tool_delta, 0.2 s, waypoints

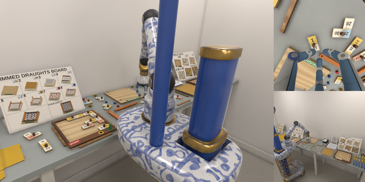R 60 471 1144, 0 100 0, -67 -1 -74, 24, tips 0 -20 146, 17 10 146, -17 10 146. Base. Camera 542, 1 36 93, 100 -3 0

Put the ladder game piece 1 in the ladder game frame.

R506479507501500499501t500501500i500500500m501500499 B500500500
